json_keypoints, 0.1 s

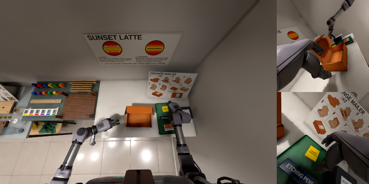R 384 -291 91, 0 0 -100, 99 16 0, 81, tips 15 -1 124, 25 95 125, 5 95 125, -11 40 66, -27 37 59. L 250 190 163, 17 -48 -86, -40 76 -51, 70, tips 15 -4 125, 24 -89 126, 5 -89 126, -11 -40 66, -27 -38 60. Base. Camera 216 -1 976, 36 -1 -93, -2 -100 0
{"right": {"points": [384.0, -290.6, 211.2, 334.2, -298.6, 91.2, 433.8, -282.5, 91.2], "thumb": [14.7, -1.1, 123.9], "index": [24.9, 94.7, 125.1], "middle": [5.0, 95.0, 124.9], "ring": [-11.3, 39.8, 66.0], "little": [-27.0, 37.3, 59.3]}, "left": {"points": [229.3, 248.3, 265.9, 232.2, 224.6, 140.1, 267.9, 156.0, 185.9], "thumb": [15.0, -4.3, 124.5], "index": [24.3, -89.1, 125.6], "middle": [5.0, -89.2, 125.6], "ring": [-11.3, -40.0, 66.0], "little": [-27.1, -37.7, 59.6]}, "base": [0.0, 0.0, 0.000]}

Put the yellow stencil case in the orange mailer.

{"right": {"points": [395.7, -278.3, 179.0, 345.6, -286.7, 59.0, 446.2, -270.4, 59.1], "thumb": [14.7, -1.6, 123.9], "index": [24.5, 94.8, 125.0], "middle": [5.0, 95.2, 124.9], "ring": [-11.5, 39.8, 66.1], "little": [-27.3, 37.6, 58.6]}, "left": {"points": [228.6, 248.1, 265.6, 231.5, 224.0, 139.9, 267.1, 155.8, 185.6], "thumb": [15.1, -4.4, 124.5], "index": [24.2, -89.2, 125.8], "middle": [5.0, -89.4, 125.6], "ring": [-11.5, -39.9, 66.1], "little": [-27.3, -37.4, 58.9]}, "base": [0.0, -0.1, 0.000]}
